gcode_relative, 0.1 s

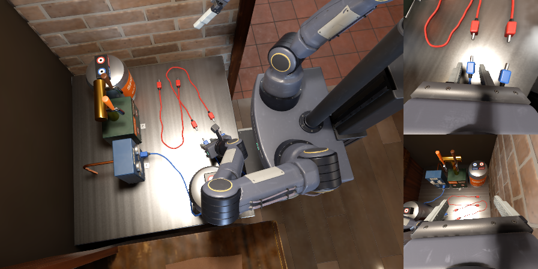R 370 -277 506, 67 6 -74, 9 -100 0, 110. L 362 -7 25, 39 -41 -83, -88 -42 -21, 40. Base. Camera 420 304 1142, -3 -30 -95, -99 13 -1

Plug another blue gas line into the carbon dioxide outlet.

T2 G91 G1 X0.0 Y0.0 Z0.0 A0.0 B0.0 C0.0 S0.0
